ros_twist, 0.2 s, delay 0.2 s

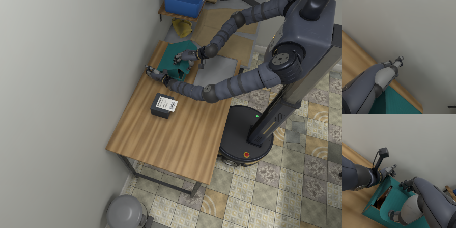R 543 94 159, 22 1 -98, 97 5 22, 72, tips 19 16 125, 21 104 125, 4 104 125, -12 104 122, -28 103 103. L 729 98 88, 43 -89 -12, -85 -45 29, 0, tips 64 -96 80, 23 -81 105, 5 -84 111, -13 -79 106, -31 -68 91. Base. Camera 258 923 1217, 19 -42 -89, -92 -39 -1

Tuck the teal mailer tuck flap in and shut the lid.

right_twist: {linear: {x: 0.014, y: 0.004, z: -0.010}, angular: {x: 0.00, y: -0.11, z: 0.00}}
right_gripper: {position: 0.071}
right_thumb: {thumb_x: 0.000, thumb_y: 0.000, thumb_z: 0.000}
right_index: {index_x: 0.000, index_y: 0.000, index_z: 0.000}
right_middle: {middle_x: 0.000, middle_y: 0.000, middle_z: 0.000}
right_ring: {ring_x: 0.000, ring_y: 0.000, ring_z: 0.000}
right_little: {little_x: 0.000, little_y: 0.000, little_z: 0.000}
left_twist: {linear: {x: 0.000, y: 0.000, z: 0.000}, angular: {x: 0.00, y: 0.00, z: 0.00}}
left_gripper: {position: 0.000}
left_thumb: {thumb_x: 0.000, thumb_y: 0.000, thumb_z: 0.000}
left_index: {index_x: 0.000, index_y: 0.000, index_z: 0.000}
left_middle: {middle_x: 0.000, middle_y: 0.000, middle_z: 0.000}
left_ring: {ring_x: 0.000, ring_y: 0.000, ring_z: 0.000}
left_little: {little_x: 0.000, little_y: 0.000, little_z: 0.000}
cmd_vel: {linear: {x: 0.000, y: 0.000}, angular: {z: 0.00}}
